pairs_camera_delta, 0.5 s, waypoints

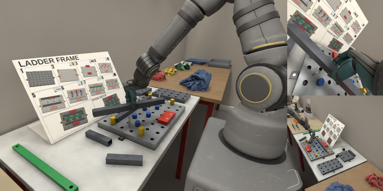R -51 39 660, -3 93 37, -46 -34 82, 19, tips 12 23 104, 20 55 105, 4 55 105. Base. Camera 388, 3 -93 -37

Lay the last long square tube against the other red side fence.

position x=+102 y=-30 z=+70 rotation rx=+1.0 ry=-25.2 rz=-10.0 grip=-15 thumb thumb_x=+3 thumb_y=+26 thumb_z=-10 index index_x=-2 index_y=-14 index_z=-5 middle middle_x=+0 middle_y=-14 middle_z=-6 | base forward=+0 left=+0 turn_left=+0.0
